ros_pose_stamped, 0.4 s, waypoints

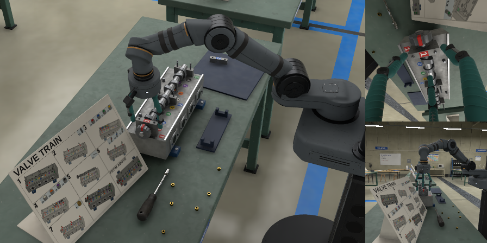R 638 178 158, 0 -15 -99, 86 50 -8, 98. Base. Camera 58 1404 1320, 27 -70 -66, -93 -36 1
pose: {position: {x: 0.6382, y: 0.1779, z: 0.1579}, orientation: {x: 0.494, y: 0.866, z: -0.066, w: 0.038}}
gripper: {position: 0.0983}
base: {forward: 0.0000, left: 0.0000, turn_left: 0.000}

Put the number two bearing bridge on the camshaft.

pose: {position: {x: 0.6338, y: 0.1334, z: 0.2079}, orientation: {x: 0.494, y: 0.866, z: -0.067, w: 0.037}}
gripper: {position: 0.1044}
base: {forward: 0.0000, left: -0.0003, turn_left: 0.000}
